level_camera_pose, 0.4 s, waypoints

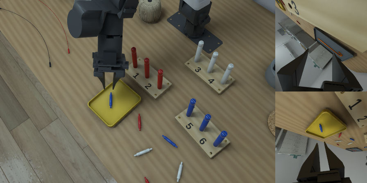R -107 581 332, -11 77 -63, 99 17 3, 20. L 314 554 -95, -79 61 3, 43 59 -68, 75. Camera 1457, -5 88 47, 100 5 0
R473645333489577437599517503020 L578639226421561503543559432075

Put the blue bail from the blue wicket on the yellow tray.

R475635338489577437599516503020
